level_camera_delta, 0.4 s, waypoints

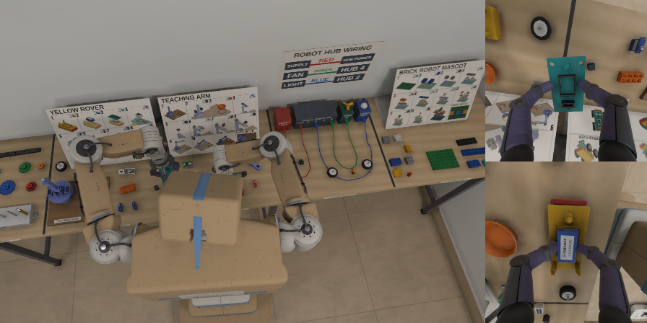R -61 1395 524, 1 100 -1, 14 -1 -99, 24, tips 0 -19 145, 0 22 144. L -307 1308 559, 0 100 0, -94 0 -35, 40, tips 0 29 146, 0 -28 147. Base. Camera 1437, 0 91 42, 100 -1 0

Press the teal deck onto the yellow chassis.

R500504500501500500485t500534480i500451470 L499500501501501501486t500462481i500553468 B500501500
